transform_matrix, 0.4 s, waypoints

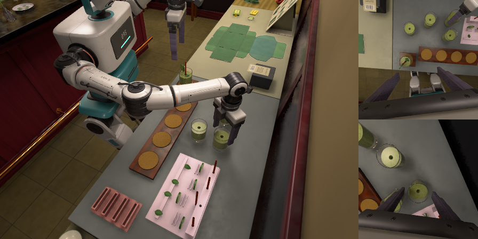R 615 -222 92, -1 0 -100, 64 -77 0, 92. L 371 40 299, 0 0 -100, 0 -100 0, 128. Camera 563 -727 760, -16 62 -77, 97 22 -3
right matrix: 0.767 0.642 -0.005 0.615 0.642 -0.767 0.001 -0.222 -0.004 -0.004 -1.000 0.092; gripper: 0.092
left matrix: 1.000 0.002 -0.001 0.371 0.002 -1.000 -0.001 0.040 -0.001 0.001 -1.000 0.299; gripper: 0.128

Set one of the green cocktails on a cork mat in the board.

right matrix: 0.767 0.642 -0.004 0.615 0.642 -0.767 0.000 -0.222 -0.003 -0.003 -1.000 0.053
left matrix: 1.000 0.001 0.000 0.371 0.001 -1.000 0.000 0.039 0.000 0.000 -1.000 0.299
